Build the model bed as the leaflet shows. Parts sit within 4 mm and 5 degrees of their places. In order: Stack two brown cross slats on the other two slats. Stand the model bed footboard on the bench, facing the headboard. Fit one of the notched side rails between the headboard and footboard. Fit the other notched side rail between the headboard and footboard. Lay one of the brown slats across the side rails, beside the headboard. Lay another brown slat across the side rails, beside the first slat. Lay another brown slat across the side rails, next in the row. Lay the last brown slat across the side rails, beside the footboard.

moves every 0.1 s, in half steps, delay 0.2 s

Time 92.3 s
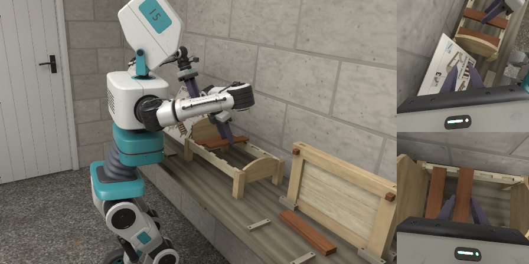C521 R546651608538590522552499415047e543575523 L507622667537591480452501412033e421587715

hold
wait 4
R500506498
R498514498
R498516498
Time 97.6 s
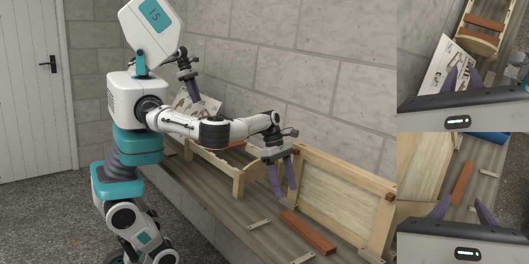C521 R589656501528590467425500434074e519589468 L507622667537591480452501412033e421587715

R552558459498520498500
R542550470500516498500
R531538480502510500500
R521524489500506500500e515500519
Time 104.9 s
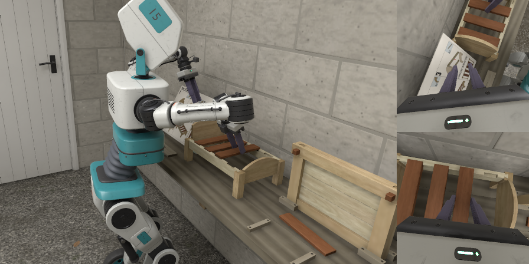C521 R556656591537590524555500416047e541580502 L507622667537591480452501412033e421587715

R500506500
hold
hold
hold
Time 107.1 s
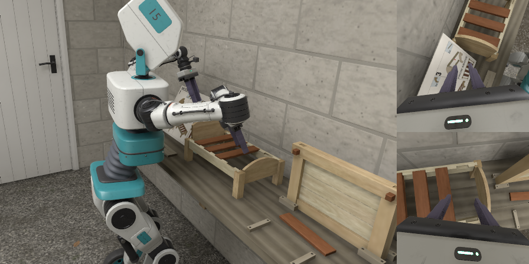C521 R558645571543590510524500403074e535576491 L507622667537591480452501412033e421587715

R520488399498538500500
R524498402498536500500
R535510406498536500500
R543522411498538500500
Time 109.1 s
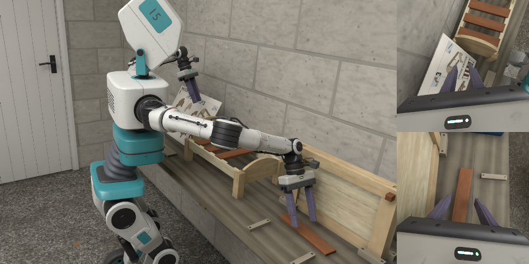C521 R604677486520590461411500454074e528592477 L508622667537591480452501412033e421587715

hold
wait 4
R502508498
R504518496
R504526496
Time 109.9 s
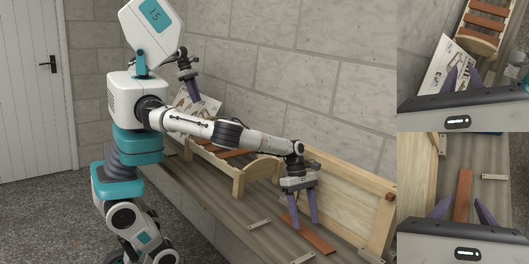C521 R605678486520590461411500455074e529593478 L507622667537591480452501412033e421587715

R504526494
R502520494
R502512496
hold
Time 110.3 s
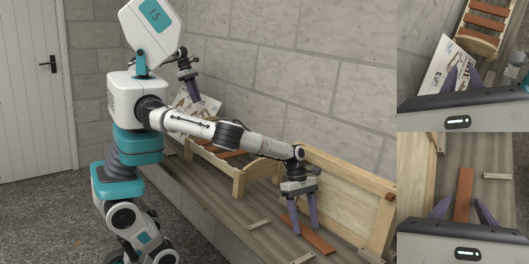C521 R606683485520590461411500455074e530594479 L507622667537591480452501412033e421587715

hold
R500500502500500500460
R500500500500500500460
R500500500500500500460
hold
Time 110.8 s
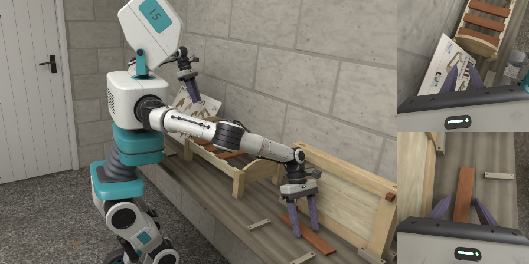C521 R606684484520590461411500455074e531595479 L507622667537591480452501412033e421587715

R500500500500500500460
R500500500500500500490
R500500500500500500490
R500500500500500500490
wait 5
R498490502
R494476506500498500500
R489454513500496500500
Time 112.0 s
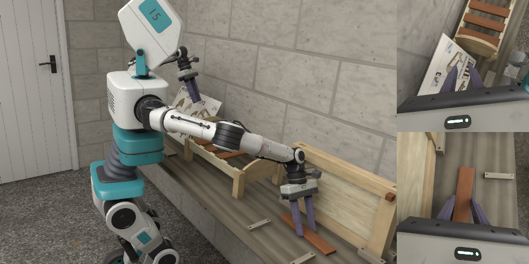C521 R606684484520590461411500455047e531595479 L507622667537591480452501412033e421587715

R481436517500494500500
R473420524500492500500
R470410530500490502500
R468404532500490502500e479476481
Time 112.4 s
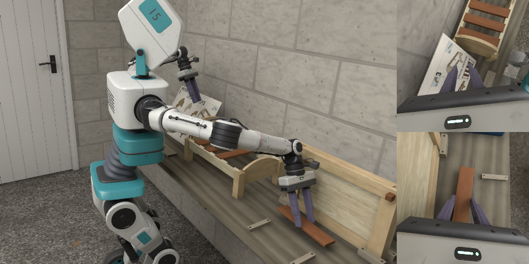C521 R604677486521590461412501453047e527592476 L508622667537591480452501412033e421587715

R466404534500488502500e479474483
R462408538498486500500
R462412542498484500500
R463418550500480502500
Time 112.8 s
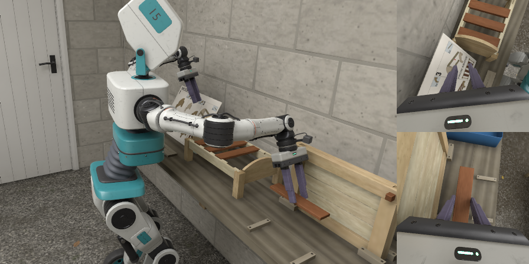C521 R598657493524590464416501446047e522587471 L508622667537591480452501412033e421587715

R461426562500476502500
R460434572500472502500
R459440580500468502500
R459442584500464502500e507468516
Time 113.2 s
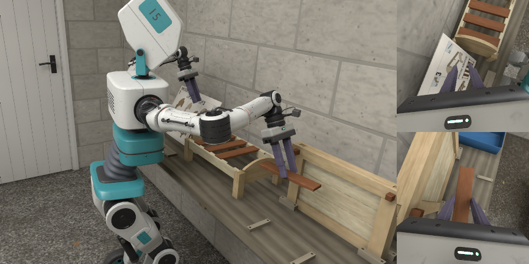C521 R588636505530590468426501432047e520584469 L507622667537591480452501412033e421587715

R459444582500464500500e507462520
R459446582500466500500
R461452582500466502500
R466468580500464502500
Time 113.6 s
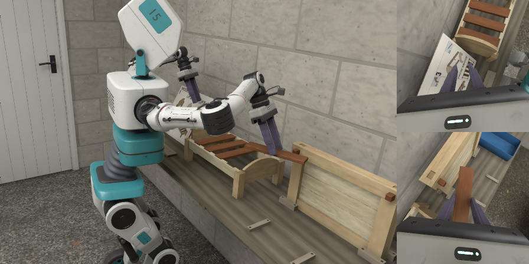C521 R579623523538590476446500416047e521577473 L507622667537591480452501412033e421587715

R470486576502464500500
R476506569502464500500
R480522567500462500500
R482534565500462502500e511500513
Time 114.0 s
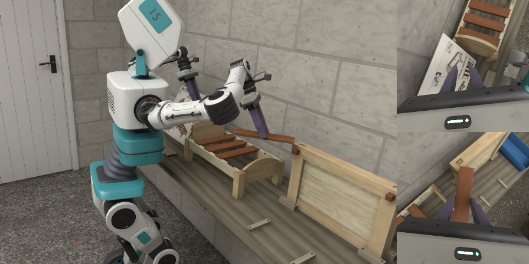C521 R571616541542590487471500404047e524572478 L507622667537591480452501412033e421587715

R484536563502462502500e509502512
R485538561502462500500e511506511
R487542559502462500500
R493550552500464500500
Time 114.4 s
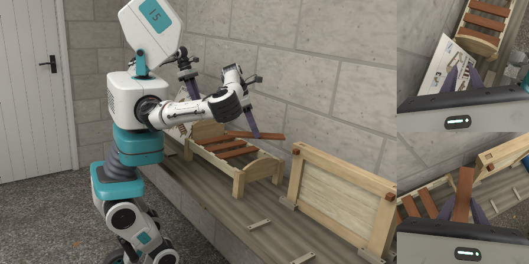C521 R567622555544590500500500400047e527572481 L507622667537591480452501412033e421587715

R499558544500464500500
R506568536502464500500
R512572527502466500500
R513568519500468500500
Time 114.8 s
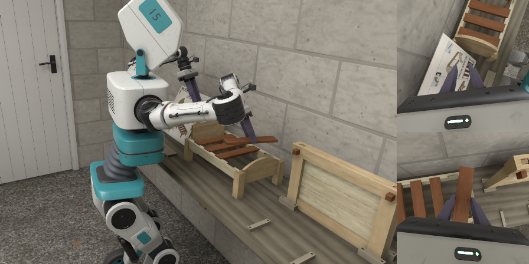C521 R565633567542590512528499404047e530575484 L507622667537591480452501412033e421587715

R511558515500474500500e502520494
R509542512502482500500
R504526508500488500500
R502512504
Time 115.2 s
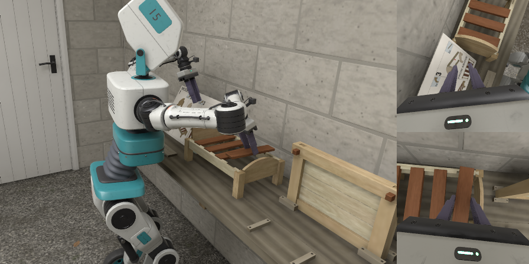C521 R568648572538590522550500413047e532582483 L508622667537591480452501412033e421587715

hold
hold
hold
hold
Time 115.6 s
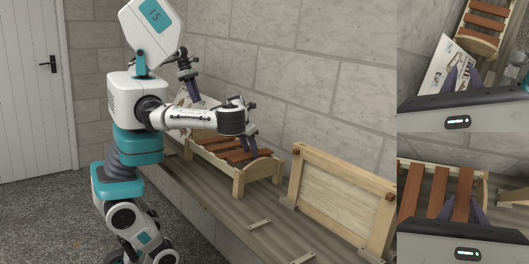C521 R568652573537590524555500416047e532583483 L507622667537591480452501412033e421587715

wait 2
R500506498
R498514498
R498518498502500498500
R500516500
R500514500
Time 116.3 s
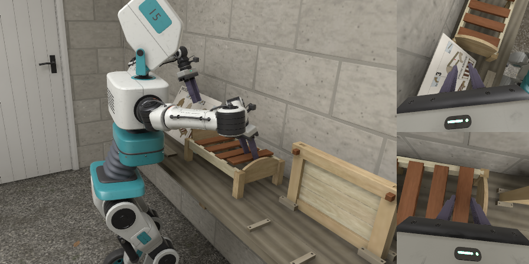C521 R568654573537590524554500416047e532584483 L507622667537591480452501412033e421587715

R500512500
R500508500
R500504500
R500502500
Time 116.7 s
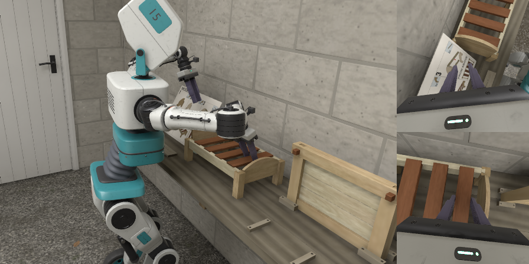C521 R568657573537589524555500416047e532586483 L507622667537591480452501412033e421587715

hold
hold
R500502500500500500515
hold
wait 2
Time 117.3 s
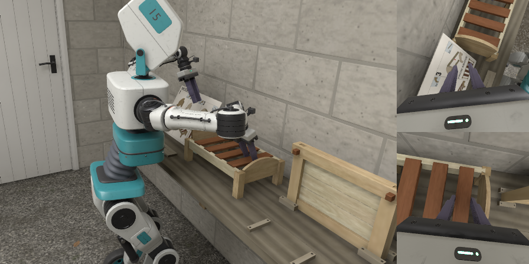C521 R568658573537590524555500416047e532586483 L507622667537591480452501412033e421587715

hold
hold
hold
hold
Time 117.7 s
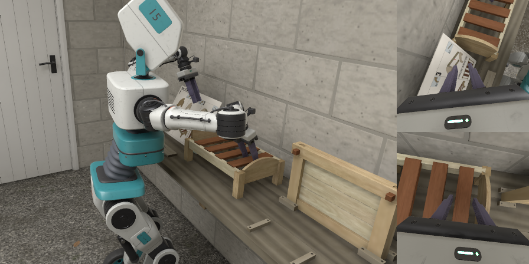C521 R568658573537590524555500416062e532586483 L507622667537591480452501412033e421587715

R498488498
R494474496
R490456495
R488440493
R479424487
R473414486e479466483
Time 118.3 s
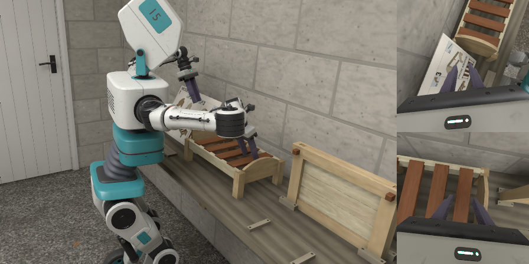C521 R567654572537590524555500416062e531584481 L507622667537591480452501412033e421587715

R469414484
R463418482
R461430484
R465444486
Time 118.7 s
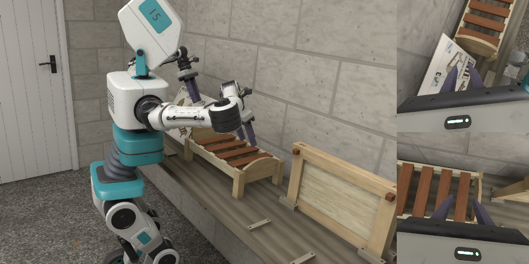C521 R562636569538589525554500416062e527578478 L507622667537591480452501412033e421587715

R471464490
R480480493
R490490497
hold
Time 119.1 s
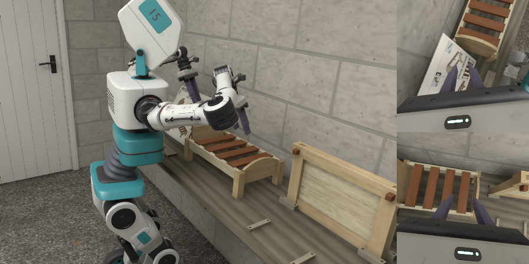C521 R554622566538589525555500416062e523575476 L507622667537591480452501412033e421587715

hold
hold
hold
hold
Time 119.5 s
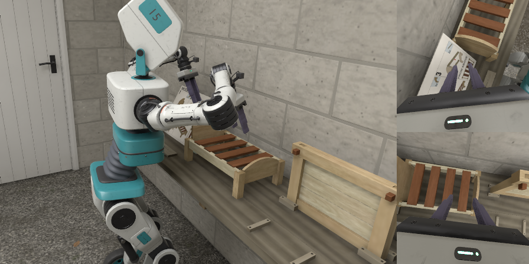C521 R552620565537590524554500416062e523575475 L507622667537591480452501412033e421587715

hold
hold
hold
hold
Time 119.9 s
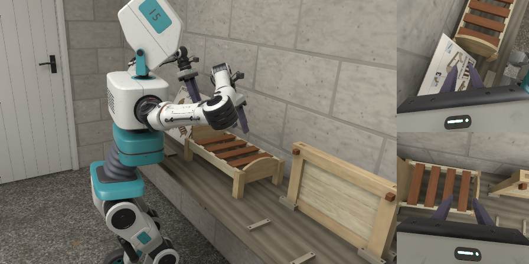C521 R552620565537590524554500416062e523575475 L507622667537591480452501412033e421587715

hold
hold
hold
hold
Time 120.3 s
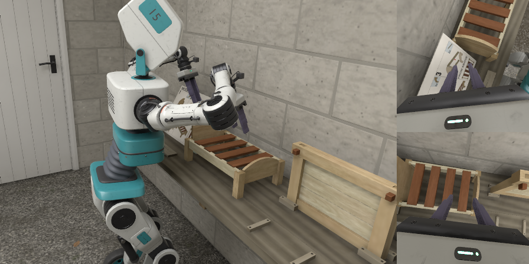C521 R552620565537590524554500416062e523575475 L507622667537591480452501412033e421587715

done
